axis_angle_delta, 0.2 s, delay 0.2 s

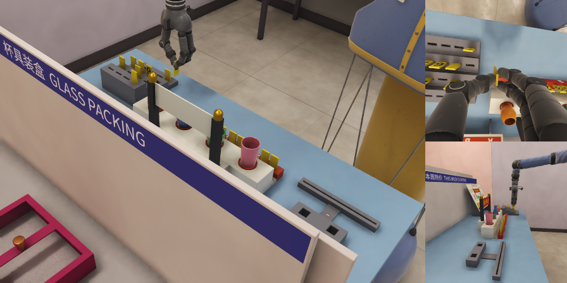R 656 -449 153, 3 8 -100, -32 94 7, 0, tips 0 -11 176, 15 12 177, -15 11 178. Base. Camera 1329 681 942, -45 -61 -65, -83 56 6

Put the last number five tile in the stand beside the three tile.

position: 0.2 6.6 -0.7; rotation: -0.05 -0.01 1.00 31.8; thumb: 0.0 0.8 -0.4; index: 0.0 -0.5 -0.2; middle: 0.0 -0.5 -0.2
base: 0.0 0.0 0.0
